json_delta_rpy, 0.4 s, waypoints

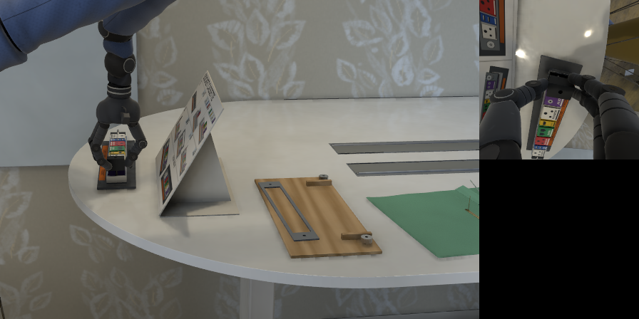R 498 44 1120, -5 7 -100, -99 11 5, 36, tips 0 -31 176, 15 25 177, -15 31 179. Base. Camera 26 -1664 1728, 41 85 -32, 90 -43 2

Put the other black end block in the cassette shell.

{"arm": {"position": {"x": 0.6, "y": 0.0, "z": -6.7}, "grip": 0.14, "thumb": {"thumb_x": 0.0, "thumb_y": 3.9, "thumb_z": -1.0}, "index": {"index_x": 0.0, "index_y": 1.0, "index_z": 0.0}, "middle": {"middle_x": 0.0, "middle_y": -7.0, "middle_z": -2.0}}}
